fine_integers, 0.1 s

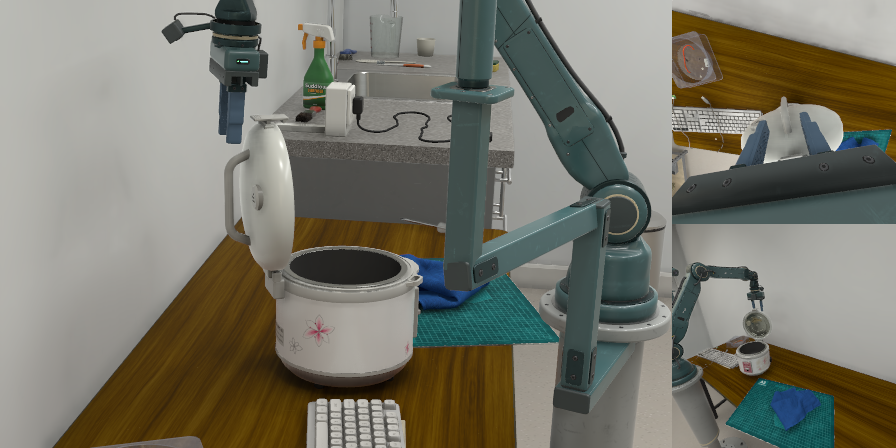R 504 173 1133, 6 2 -100, 71 -70 3, 44. Camera -334 1418 1444, 45 -85 -28, -88 -48 2
50436,17336,113302,28933,12146,951,4384

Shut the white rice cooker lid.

50465,17246,113010,28953,12156,861,4384
